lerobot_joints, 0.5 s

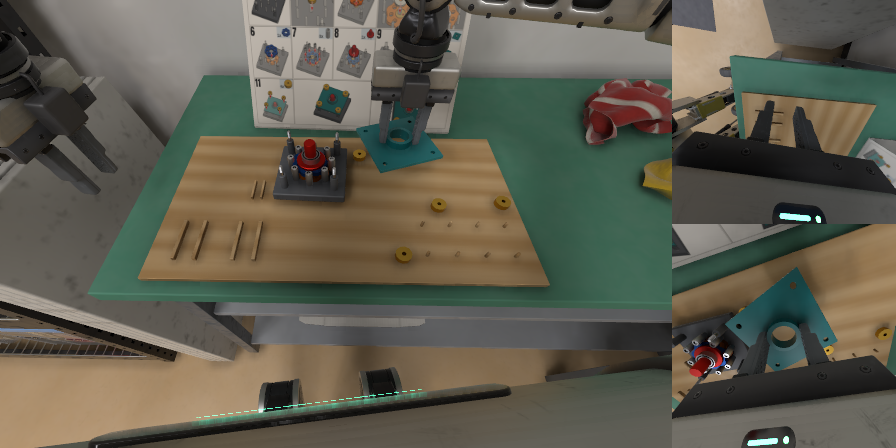R joints 98 35 -99 91 -83 86 -115, 482 -155 88, 0 0 -100, -18 -98 0, 43. L joints 104 64 -97 113 98 -93 125, 398 276 127, 0 0 -100, 97 -25 0, 28. Torso joints 379. Base. Head -6 56. Camera 111 -8 390, 56 -6 -83, -11 -99 0
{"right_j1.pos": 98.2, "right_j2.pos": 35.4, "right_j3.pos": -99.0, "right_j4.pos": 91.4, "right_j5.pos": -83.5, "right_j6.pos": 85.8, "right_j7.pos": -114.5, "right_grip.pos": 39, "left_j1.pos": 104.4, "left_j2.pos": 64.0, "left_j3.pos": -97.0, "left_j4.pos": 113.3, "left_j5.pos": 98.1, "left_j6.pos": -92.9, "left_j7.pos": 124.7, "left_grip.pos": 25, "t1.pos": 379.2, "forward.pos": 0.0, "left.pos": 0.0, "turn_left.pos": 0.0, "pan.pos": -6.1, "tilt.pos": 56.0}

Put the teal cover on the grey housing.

{"right_j1.pos": 100.7, "right_j2.pos": 18.5, "right_j3.pos": -96.8, "right_j4.pos": 83.1, "right_j5.pos": -79.5, "right_j6.pos": 88.2, "right_j7.pos": -91.6, "right_grip.pos": 30, "left_j1.pos": 104.5, "left_j2.pos": 64.0, "left_j3.pos": -97.0, "left_j4.pos": 113.3, "left_j5.pos": 98.1, "left_j6.pos": -92.9, "left_j7.pos": 124.7, "left_grip.pos": 25, "t1.pos": 379.0, "forward.pos": 0.0, "left.pos": 0.0, "turn_left.pos": 0.0, "pan.pos": -6.1, "tilt.pos": 56.0}
